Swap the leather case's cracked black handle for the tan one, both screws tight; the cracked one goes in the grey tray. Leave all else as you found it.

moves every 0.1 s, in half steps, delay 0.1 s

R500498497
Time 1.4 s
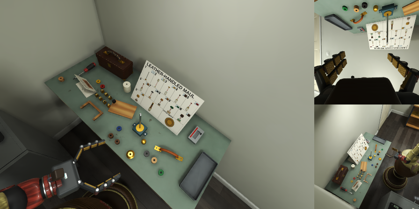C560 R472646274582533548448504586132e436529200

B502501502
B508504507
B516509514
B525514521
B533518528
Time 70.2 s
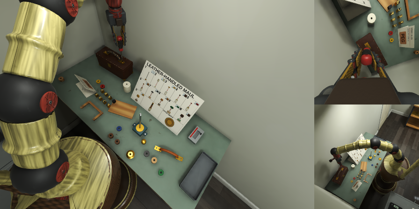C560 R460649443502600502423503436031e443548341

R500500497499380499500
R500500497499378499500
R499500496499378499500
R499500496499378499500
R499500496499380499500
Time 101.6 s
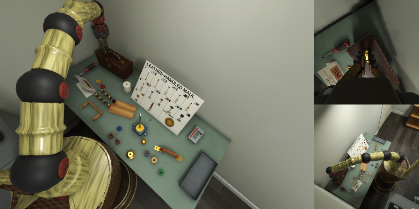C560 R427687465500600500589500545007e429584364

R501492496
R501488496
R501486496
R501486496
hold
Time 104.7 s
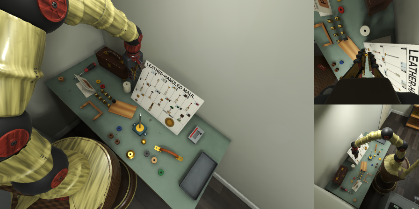C560 R486668387500600501578500562007e452532313

R567522403
R564524400
R566526402
R564528400
R563530402
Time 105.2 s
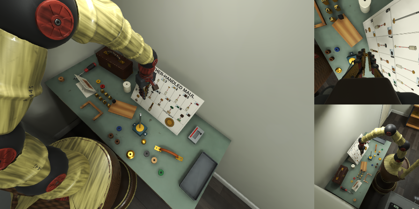C560 R505675360499600501578500562007e461530301

R560530402
R558532400
R554534399
R553536401
R549540399
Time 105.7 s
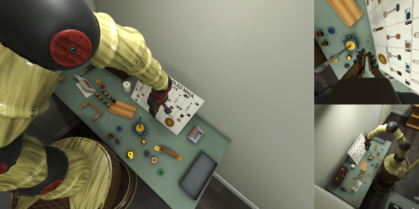C560 R519685335499600501578500562007e470532293

R543542399
R536548398
R522554401
R508560407
R492562422
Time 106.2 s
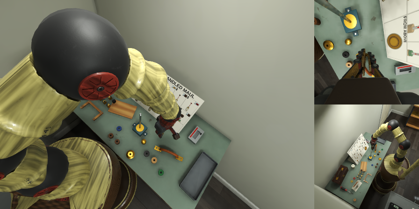C560 R527698310499600501578500562007e481538286

R487560439
R485554461
R487544476
R493528490
R494518497
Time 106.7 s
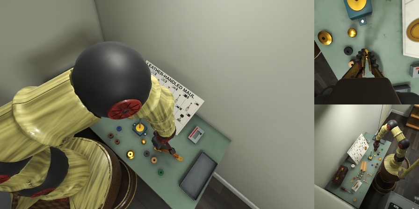C560 R525711301500600500578500562007e488545285

hold
hold
hold
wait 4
R497496500
hold
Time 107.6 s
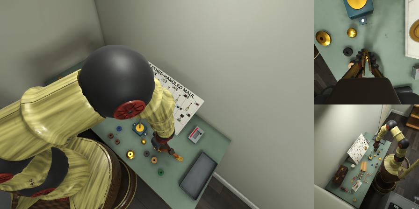C560 R525712301500600500578500562007e489546285

hold
hold
R497500497
R499504496
R500508494
R500508494
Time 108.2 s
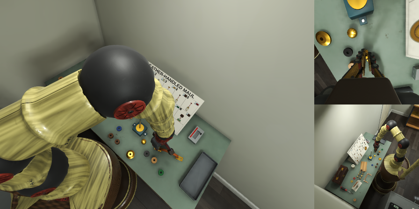C560 R525713301500600500578500562007e489546285

R499510496
R499510496
R499510496
R497506497
R499504499
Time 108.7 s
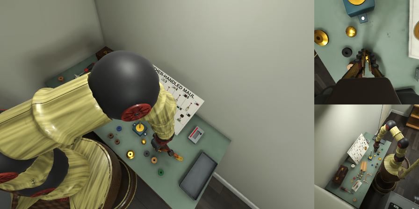C560 R525716300500600500578500562007e491549285

hold
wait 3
R499498499500500500511
hold
hold
hold
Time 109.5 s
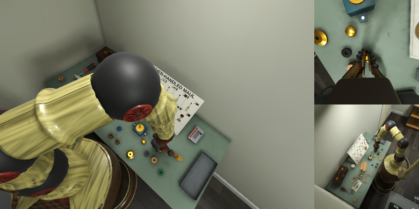C560 R525717300500600500578500562010e492549286

hold
hold
R497494500
R497486500
R499472499
